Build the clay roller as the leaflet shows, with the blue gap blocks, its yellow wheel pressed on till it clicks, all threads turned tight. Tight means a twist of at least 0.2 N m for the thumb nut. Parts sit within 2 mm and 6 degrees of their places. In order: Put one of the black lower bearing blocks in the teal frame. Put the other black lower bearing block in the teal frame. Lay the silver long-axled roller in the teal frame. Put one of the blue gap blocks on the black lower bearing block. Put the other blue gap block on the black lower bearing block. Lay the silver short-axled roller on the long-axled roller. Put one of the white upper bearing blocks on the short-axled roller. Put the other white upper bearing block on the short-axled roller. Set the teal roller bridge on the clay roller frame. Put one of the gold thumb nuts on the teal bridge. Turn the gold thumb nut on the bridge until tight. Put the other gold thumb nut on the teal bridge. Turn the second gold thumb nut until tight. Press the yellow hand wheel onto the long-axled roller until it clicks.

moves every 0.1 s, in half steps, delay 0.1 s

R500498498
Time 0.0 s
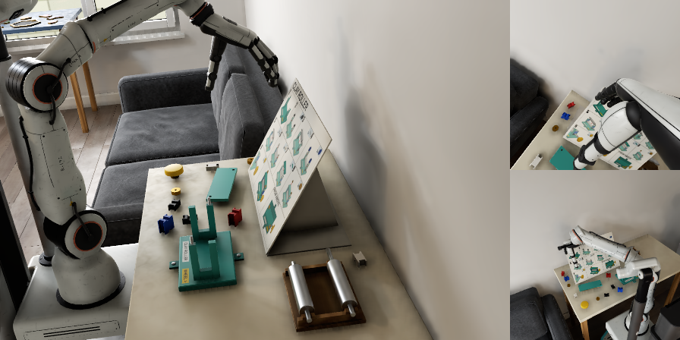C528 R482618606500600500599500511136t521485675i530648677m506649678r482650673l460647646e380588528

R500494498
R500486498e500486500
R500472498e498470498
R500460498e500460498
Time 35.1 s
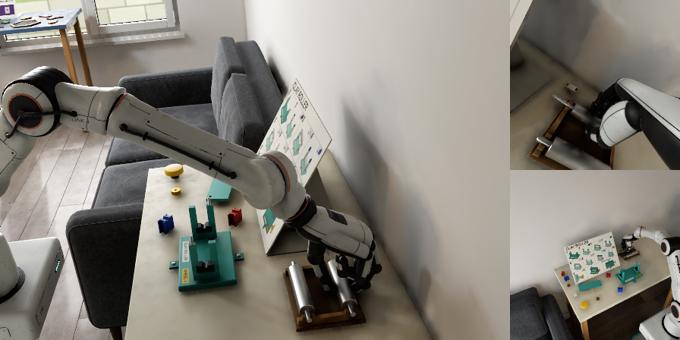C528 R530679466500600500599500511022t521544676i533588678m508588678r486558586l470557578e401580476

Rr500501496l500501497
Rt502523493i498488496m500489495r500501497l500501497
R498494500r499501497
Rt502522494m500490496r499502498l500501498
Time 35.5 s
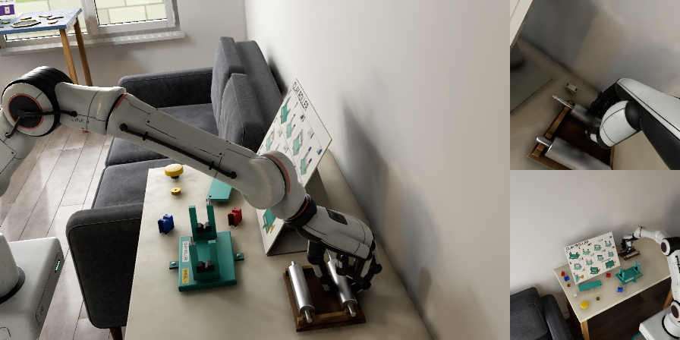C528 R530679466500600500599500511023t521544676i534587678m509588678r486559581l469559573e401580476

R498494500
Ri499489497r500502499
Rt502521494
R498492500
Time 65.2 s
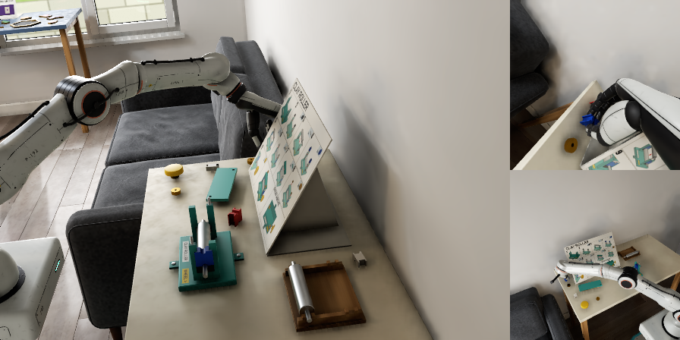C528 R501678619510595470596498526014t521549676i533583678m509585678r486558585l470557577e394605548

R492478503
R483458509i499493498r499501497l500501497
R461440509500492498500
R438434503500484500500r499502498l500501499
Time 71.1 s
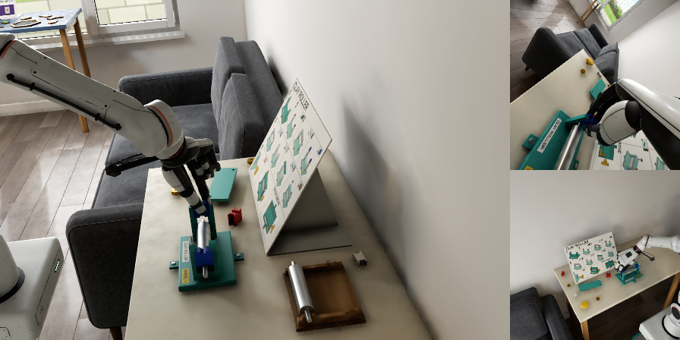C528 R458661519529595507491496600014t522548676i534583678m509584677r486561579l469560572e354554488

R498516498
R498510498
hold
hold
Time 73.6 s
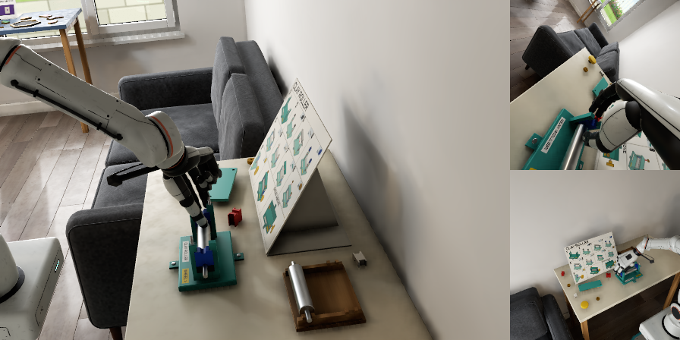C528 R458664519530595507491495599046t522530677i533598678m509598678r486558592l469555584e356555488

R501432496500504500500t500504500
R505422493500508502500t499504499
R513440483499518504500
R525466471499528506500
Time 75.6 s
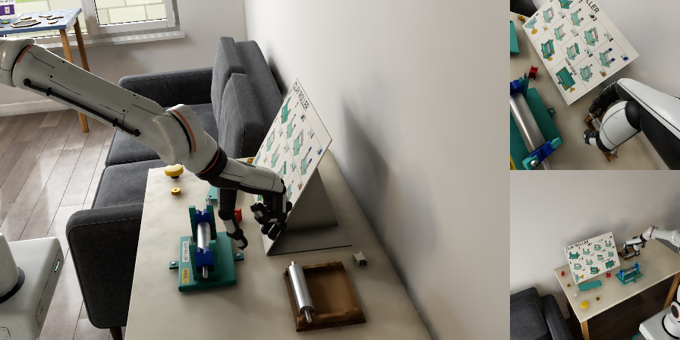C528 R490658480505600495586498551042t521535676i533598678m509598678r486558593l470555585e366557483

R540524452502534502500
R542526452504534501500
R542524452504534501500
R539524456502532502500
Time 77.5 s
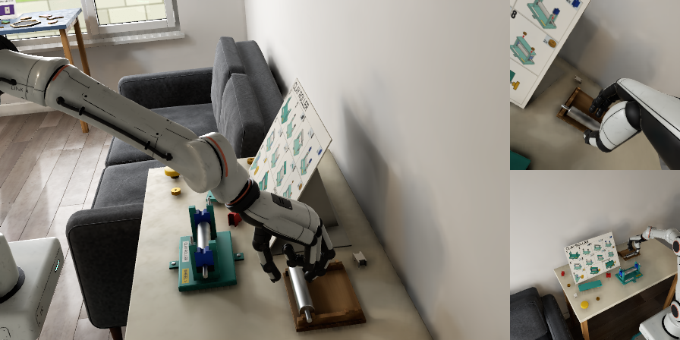C528 R506668463500600500599500510042t521535676i533598678m509598678r486558593l470555585e380564478

R519536503498498500500
R508530501
R500528500
R498526500
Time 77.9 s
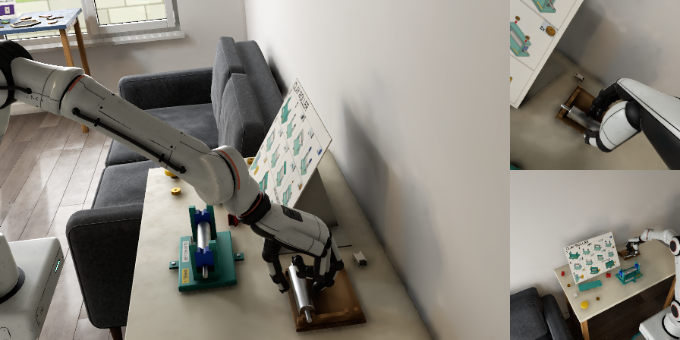C528 R510675463500600500599500511042t521535676i533598678m509598678r486558593l470555585e386567477

R498514500
hold
R498498500
hold
Rt500502500i500497500m500497500
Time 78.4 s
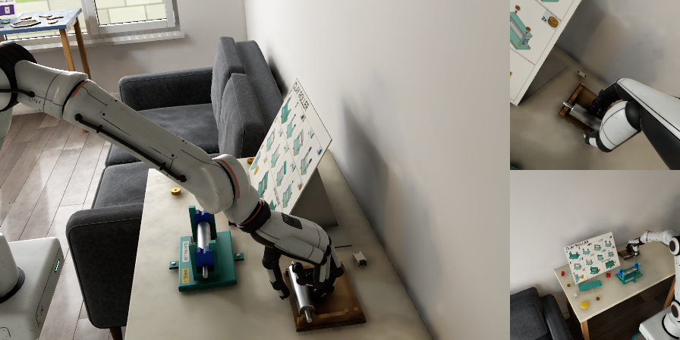C528 R510678463500600500599500511042t521535676i533598678m509598678r486558593l470555585e387568477

Rt500507500i500492500m500491500
Rt500511500i500489500m500494500
Ri500495500m500494499
Rt500499500i500499500m500496500
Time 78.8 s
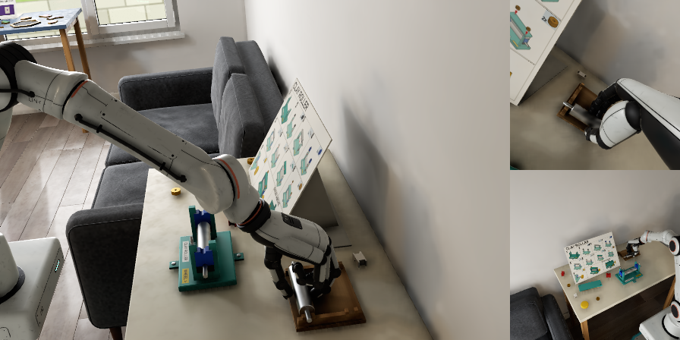C528 R510678463500600499599500511027t521542677i534590678m509591678r486558593l470555585e387568477

Rt501508497i499494498m500494498r500500499l501500498
Rt502520493i498488496m499490495r500500496l501501496
Rt503530490i498485495m499486494
Rr500500496l501501496
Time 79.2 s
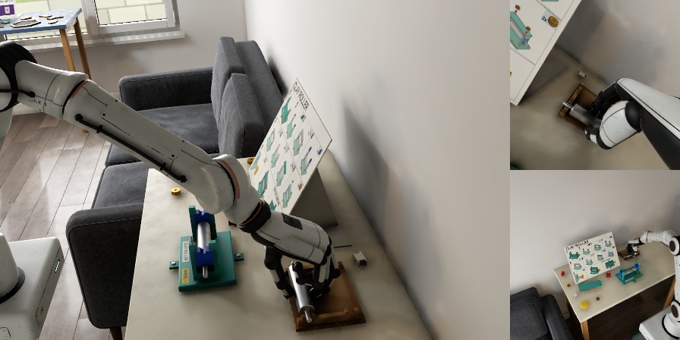C528 R510679463500600499599500511024t522543676i533589678m509589677r486558590l470556582e387568477

Ri498485496r500500496l501501496
Rr499500496
Ri498485495m499486494r499501496l500501497
Rr500501496l500501497
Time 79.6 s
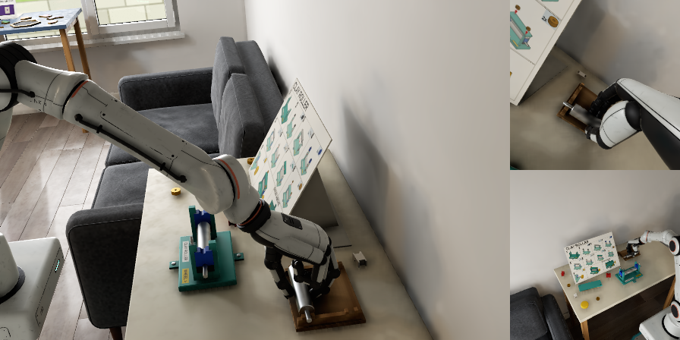C528 R510679463500600500599500511023t522544676i534588678m509588678r486558586l470557577e387568477

hold
Rr500501497l500501497
hold
R498496500r499502498l500501498
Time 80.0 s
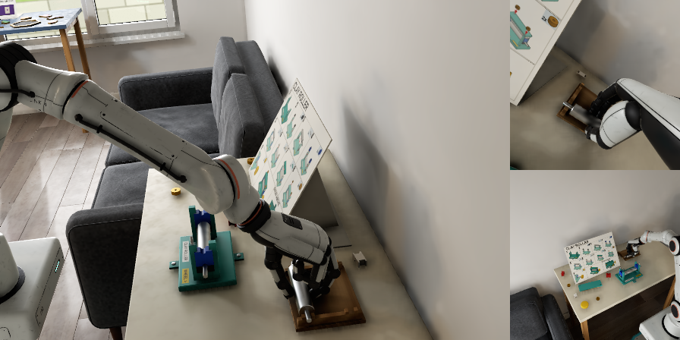C528 R510679463500600500599500511023t522543676i534588678m509588678r486559581l469559574e387568477

hold
hold
R498476500
R498454500
R496442503
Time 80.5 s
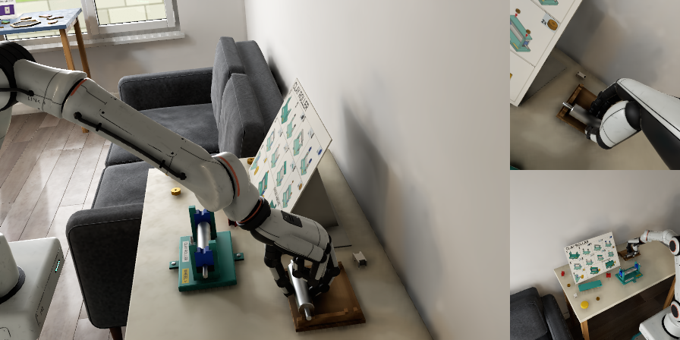C528 R510676463500600499599500511023t521543676i534588678m509588677r486560580l469559573e387568477

R490448510
R469454528
R443458547
R428462554
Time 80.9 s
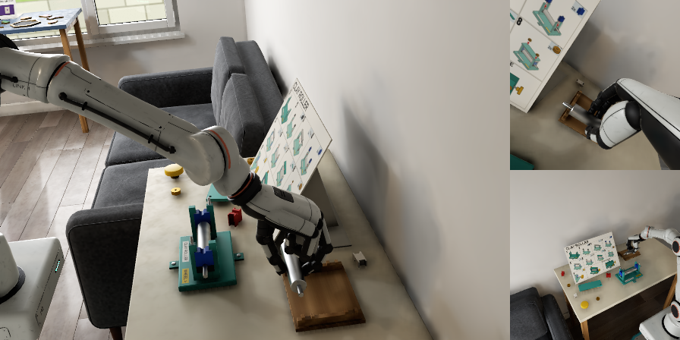C528 R505665467501600500599499511023t521543676i534588678m509588677r486560580l469559573e380564479

R423464555500500502500
R421464555
R423464555
R421462557
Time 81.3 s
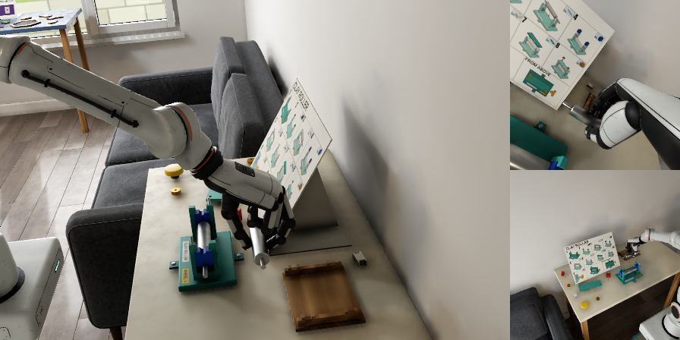C528 R488658480501600499599499510023t521543676i534588678m509588677r486560580l469559573e363556485

R421464555
R421464555
R423466555
R426472552m500488495r500501499
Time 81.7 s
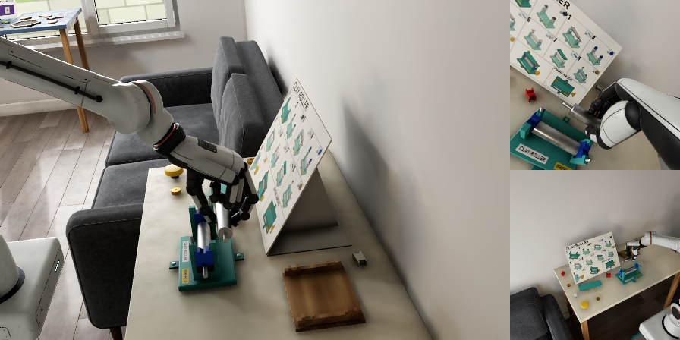C528 R471650492501600499599499510023t521543676i534588678m509588677r486560580l469559573e343553488

R435486546
R461514529
R486538511
R498542500
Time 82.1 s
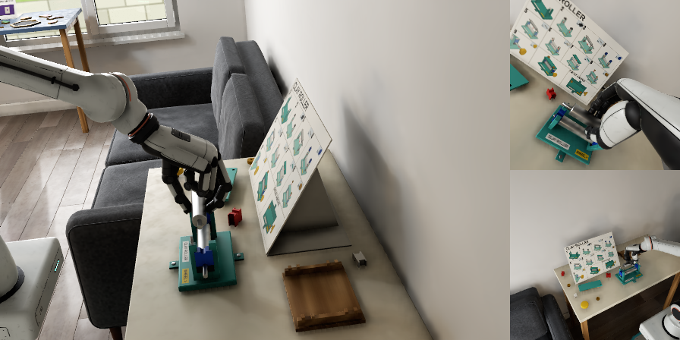C528 R460650500501600499599499510023t521543676i534588678m509588677r486561580l469559572e329554488

R500530500
R500516500
R498506500
R500500498
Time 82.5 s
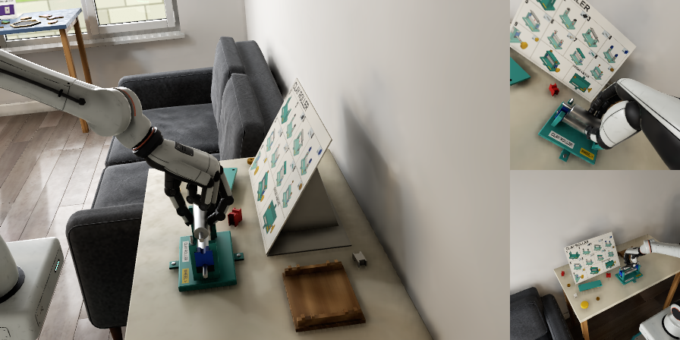C528 R460657500500600500599500511023t521543676i534588678m509588677r486561580l469559572e332553489

R500498498
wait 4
R500498498
hold
hold
hold
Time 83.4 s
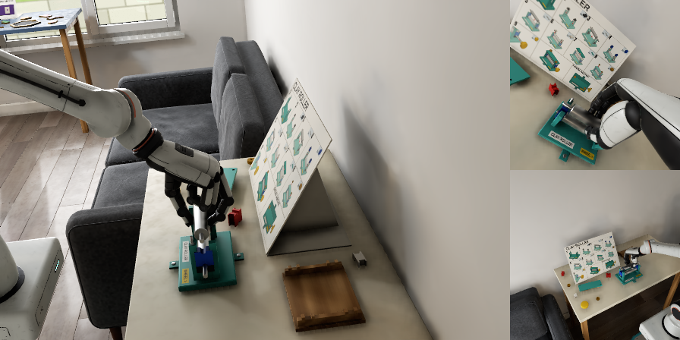C528 R460657500500600500599500511023t521543676i534588678m509588677r486561580l469559572e332553489

R500500500
R500506500500502500500
R500508500
R500508498
R500508498
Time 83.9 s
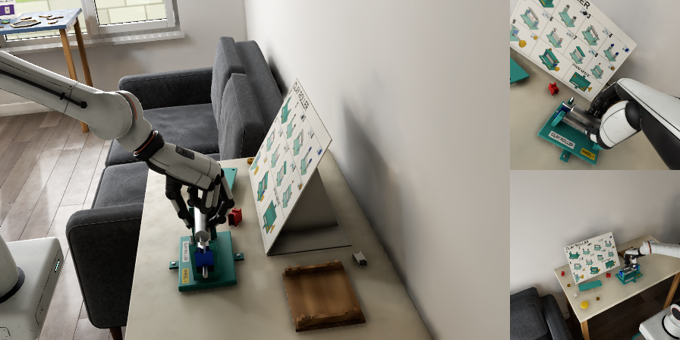C528 R461659500500600500600500510023t521543676i534588678m509588677r486561580l469559572e333553489

R500510500
R500510500
R498508500
R498508498
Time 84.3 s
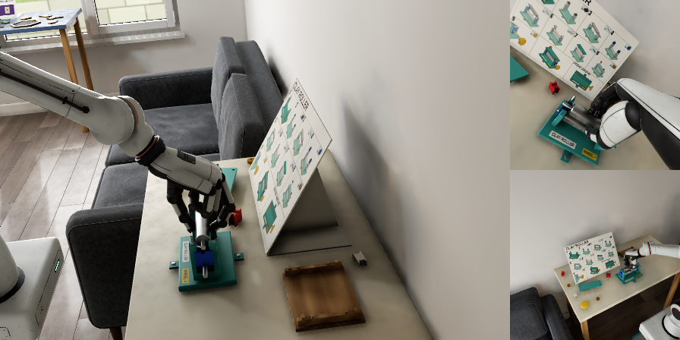C528 R461661500500600500600500510023t521543676i534588678m509588677r486561580l469559572e335553489

R498508498
R500508498
R500508500
R500506500
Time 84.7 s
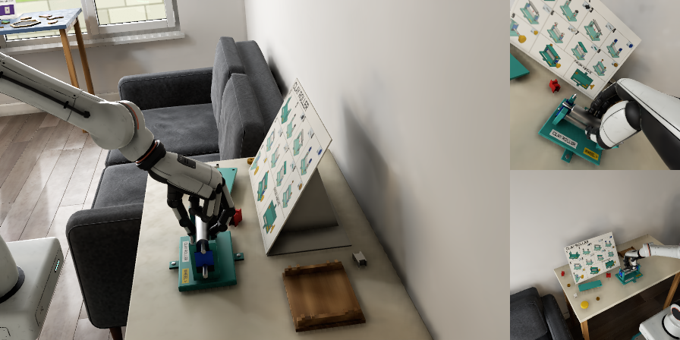C528 R461664500500600500600500510023t521543676i534588678m509588677r486561580l469559572e336553489

hold
R498498498
hold
R500498500
hold
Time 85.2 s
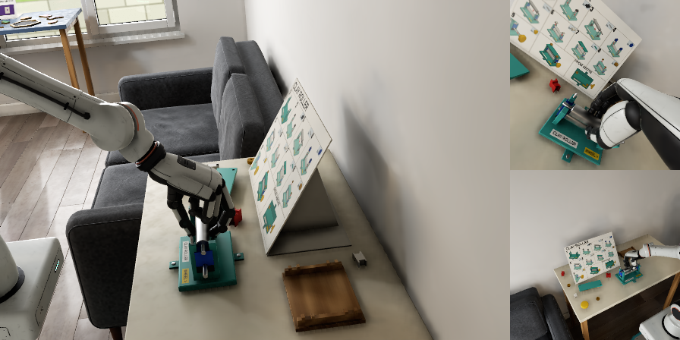C528 R461664500500600500600500510023t521543676i534587678m509588677r486561580l469559572e336553489

Rt504530490
hold
Rt502518495i498492498m499493498
Rt500503500i500499500m500499500
Rt500499500i500501500m500501500
R498500498t500499500i500501500m500501500
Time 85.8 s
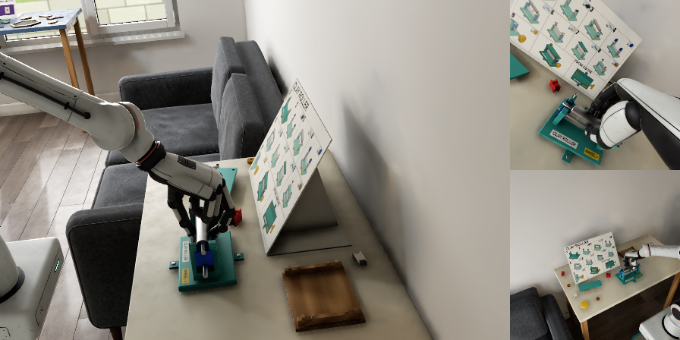C528 R461664500500600500600500510026t521542677i534588678m509589678r486561580l469559572e336553489

Rt500499499i500502499m500502499
Rt500498500i500502500m500502500
Rt500495500i500506500m500506500r500499502l501498503
Rt500497500r500499505l500499505
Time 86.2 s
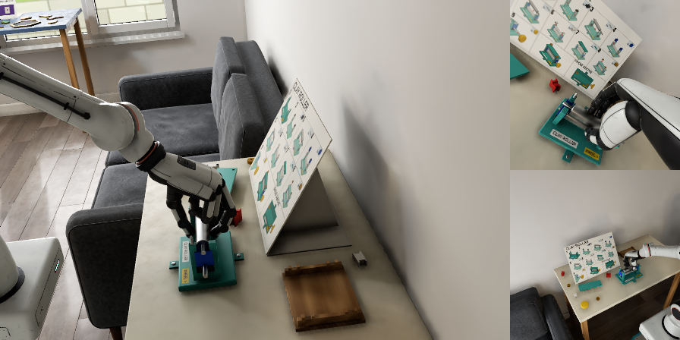C528 R461664500500600500600500510030t521540676i534591678m509591678r486561580l469559572e336553489

Rt500498500r500498505l501496506
Rr500498509l501498507
Rl500500504
Rr500499507l500501504
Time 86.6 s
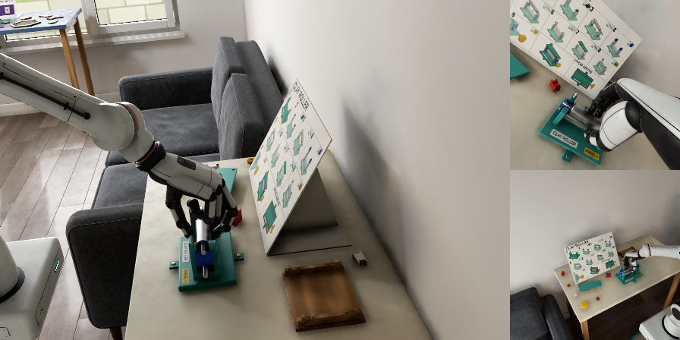C528 R461664500500600500600500510038t521537676i534596678m509596678r486558589l470555581e336553489

R500492500r500500503
R500476500r500500502
R500458500l501499501
R500448498l501499501
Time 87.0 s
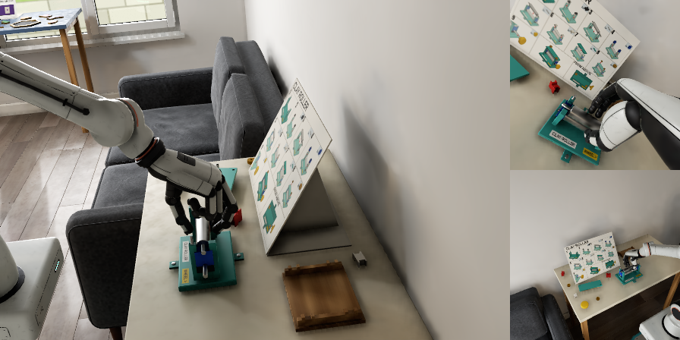C528 R461661500500600500600500510038t521537676i534596678m509596678r486557593l469556583e335553489

R498448498
R500460500
R500476500
R500490500
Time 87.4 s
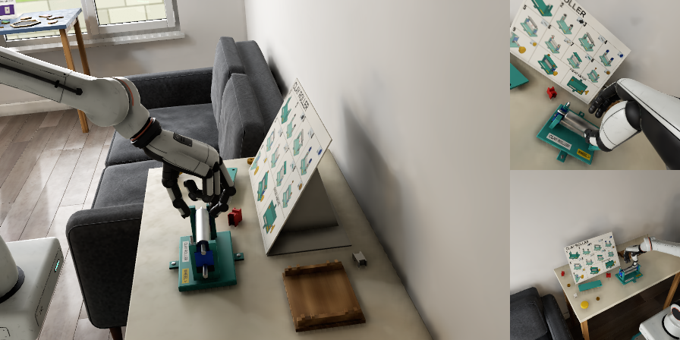C528 R461651500500600500600500510038t521537676i534596678m509596678r486557594l470555584e330553488

hold
hold
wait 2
R489484516502492500500t500504500i500497500m500496500
R479470538502480498500t501506499m500497499r500500499
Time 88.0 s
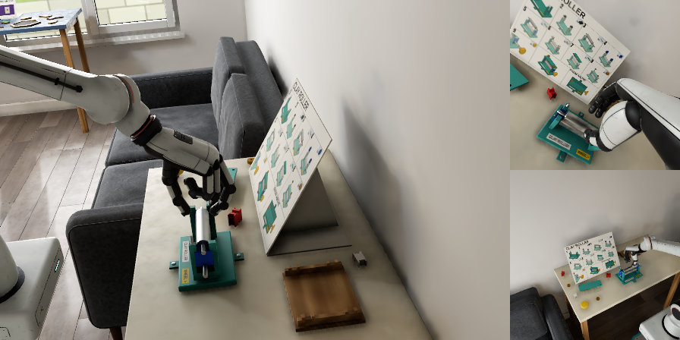C528 R461650500500600500600500510038t521537676i534596678m509596678r486557594l470555584e330554488

R477476563500470498500t500501500i500499500m500498500r499500500
R482494582500464500500t500503500i500498500m500498500
R491510597502462500500t501513497i499494498m499493498r500500497l500501497
R497520604504462499500t500501500i500499500m500499500r501500500l500500501
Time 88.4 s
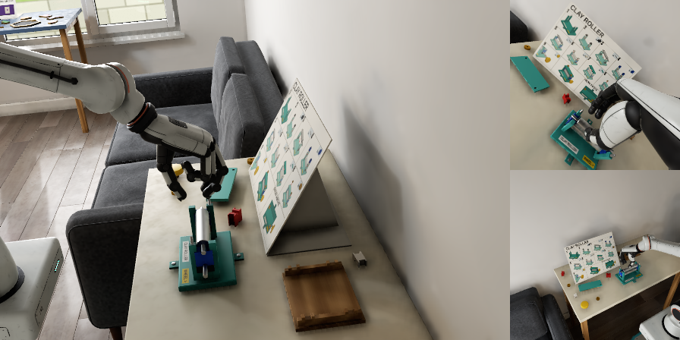C528 R457646513501600499595499530031t521540676i534593678m509593678r485557594l470555584e327554487

R497524608504462499500t500496501m500502501r500500501
R499524606504462499500r500500502
R497526606506462499500
R499524606506462499500
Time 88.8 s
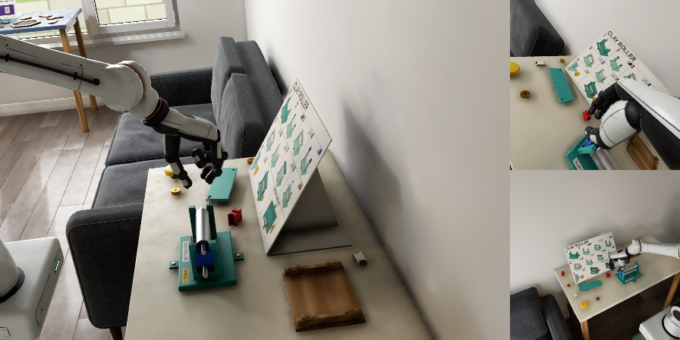C528 R456651536501600499583499556029t522542676i534592678m509592678r486557594l469555585e337553488

R499524606506462497500
R499526606506462497500
R499528606506462499500
R499528604506462499500
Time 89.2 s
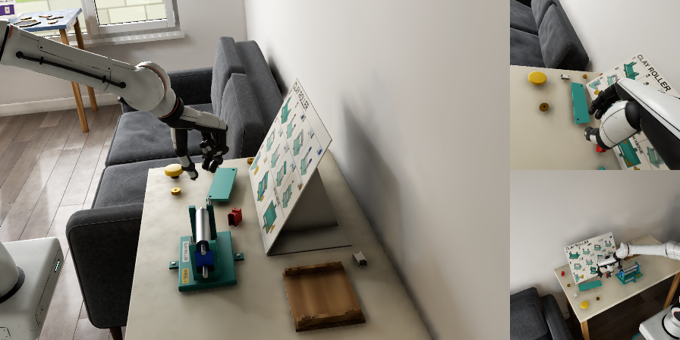C528 R456657559502600501563498577030t522541676i534592678m509592678r486557594l469555585e350554493

R500530604506462499500
R500532604506462499500
R502532601506462501500
R502532599506464501500
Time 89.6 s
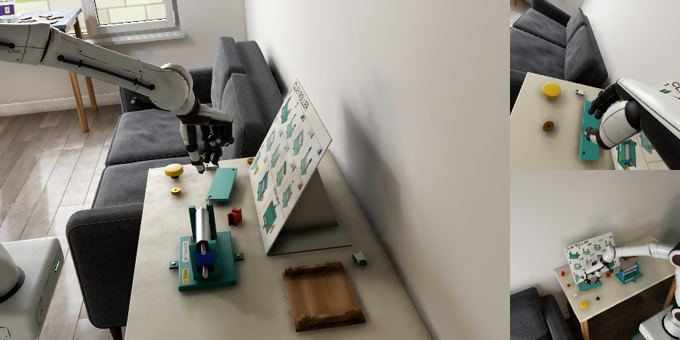C528 R456664582502600502538497592030t522541676i534592678m509592678r486557594l469555585e365558503

R501532597506464499500
R500528589506466499500
R500520567506476499500
R500512543506486499500
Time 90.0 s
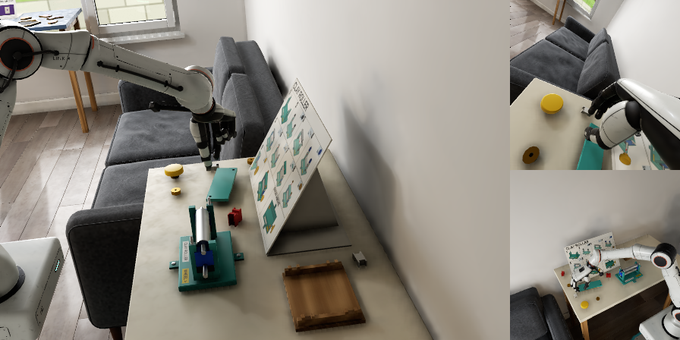C528 R457671604500600504511496599030t522541676i534592678m509592678r486557594l469555585e379567515

R500506522506492499500
R499502508504496499500
R498500502
hold
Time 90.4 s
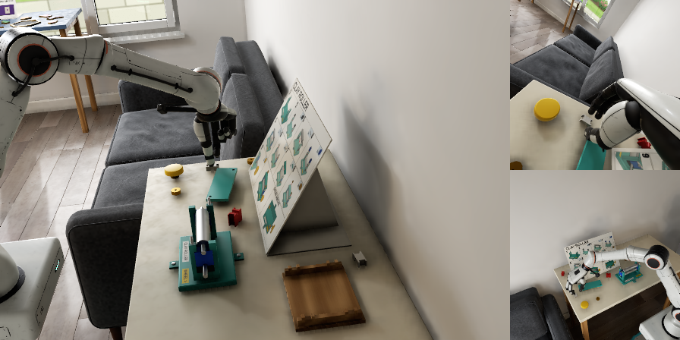C528 R457673610500600506504494600030t522541676i534592678m509592678r486557594l469555585e383570519

hold
hold
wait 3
R497496496
hold
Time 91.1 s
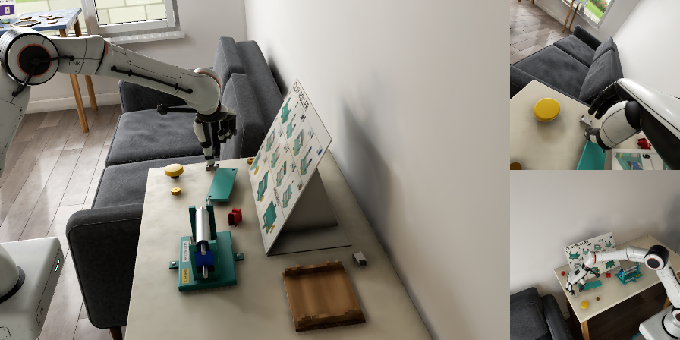C528 R457673611500600506504494600030t522541676i534592678m509592678r486557594l469555585e383570519

hold
hold
R498508511
R498520521500498500500
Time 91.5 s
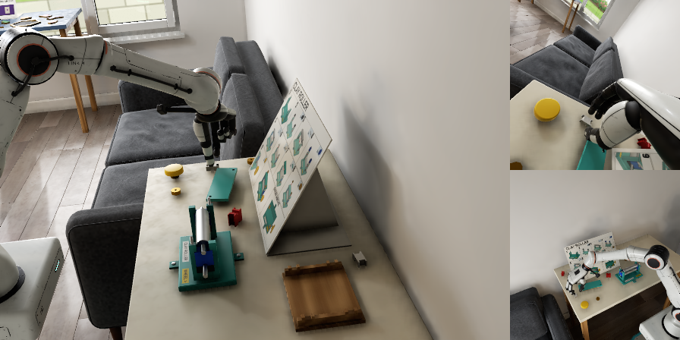C528 R457673611500600506504494600030t522541676i534592678m509592678r486557594l469555585e382570519

R497526517
R497526509
R498522502
R498518500
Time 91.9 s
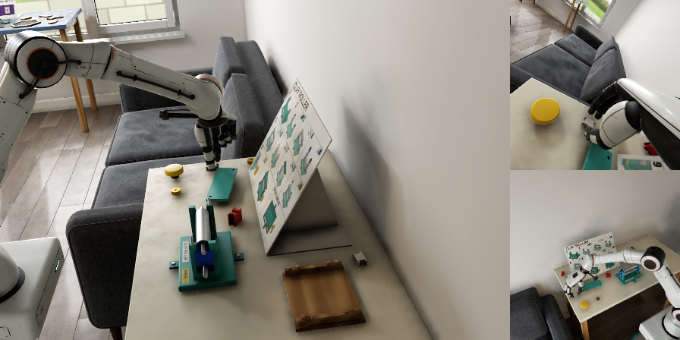C528 R456679614500600506503494600030t522541676i534592678m509592678r486557594l469555585e385573522

R498510498
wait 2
R498500498t500505500i500495500m500494500
R498498498t500510500i500490500m500489500
Rt500503500i500499500m500499500l501500499
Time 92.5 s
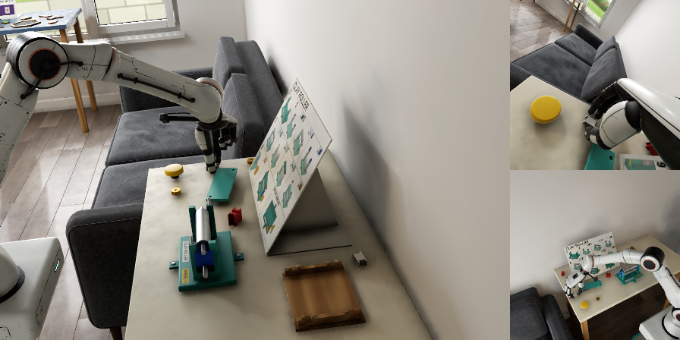C528 R456681614500600506503494600028t522541676i534591678m509591678r486557594l469555585e385574522

Rt500506499i499498500m500498499r500500497l501501497
Rt501510498i499496499m500496498r500500496l501501496
Rt501511497r500500496l501501496
Ri499495498m500495498r500500496l501501496
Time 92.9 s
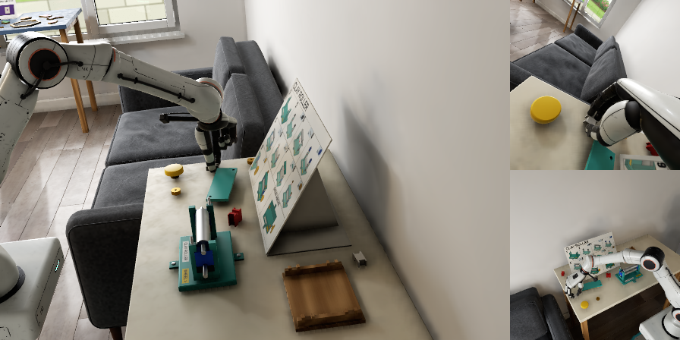C528 R456681614500600506503494600016t522549676i533586678m509586678r486557591l470556582e385574522

Rt500510497i499495498m499495498r500500496l501501497
R500494498r500501496l500501497
R500474498r500501496l500500497
R499454494r500501496l500501497
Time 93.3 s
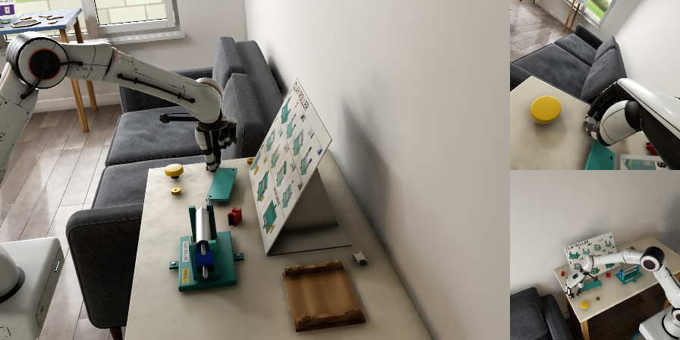C528 R456681614500600506503494600015t521549676i533585678m509585677r486557586l470557578e385574522

R499444474
R503448449500498500500r499501497l500501497
R506458420
R506468399498496502500r499502498l500501498
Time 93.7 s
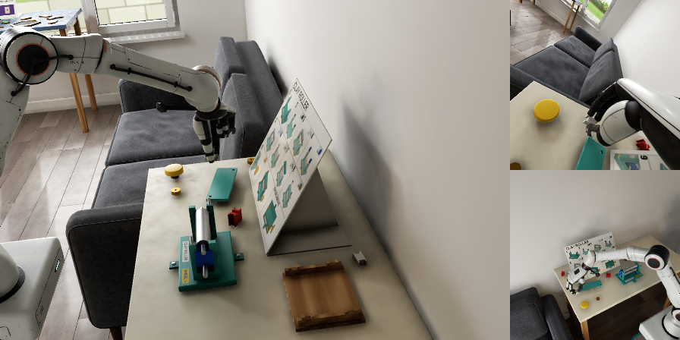C528 R457670609501600507502493600015t521549676i533585677m508585677r486558582l470559574e382569517

R507474393498496502500
R507474391498496502500
R506474389498496502500r500502499
R506472389
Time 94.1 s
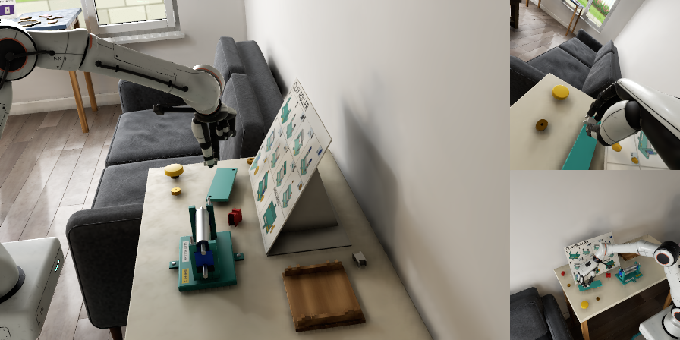C528 R459664587501600507500493600015t521549676i533585677m508585677r486560580l469560572e377564507

R505472391498496502500
R505470391
R505468391496496501500
R503466392
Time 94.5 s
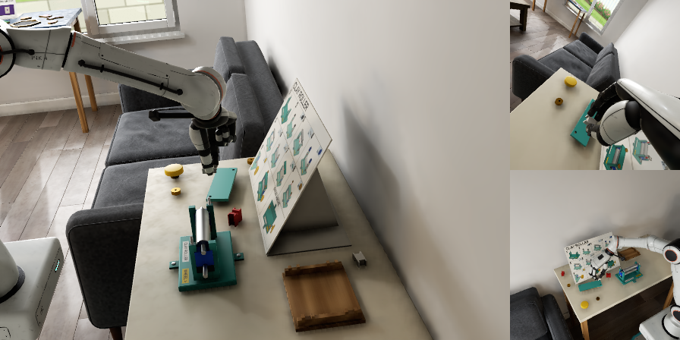C528 R460658563501600508498492600015t521549676i533585677m508585677r486561580l469560572e373560498

R503466392496496503500
R503466392
R503466392496496503500
R503468392496496503500
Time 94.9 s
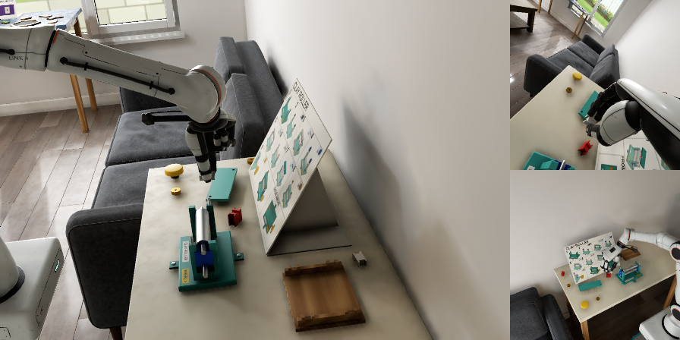C528 R461651540501600507496493600015t521549676i533585677m508585677r486561580l469560572e369558492

R505478391496496503500
R504484389
R504494387498496502500
R504502387
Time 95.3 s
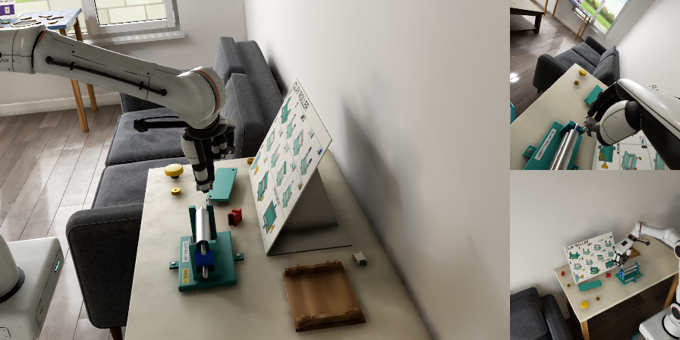C528 R462646517501600507493493600015t521549676i533585677m508585677r486561580l469560572e369558486

R504508387496498503500
R503508392496496503500
R502518400
R502526420
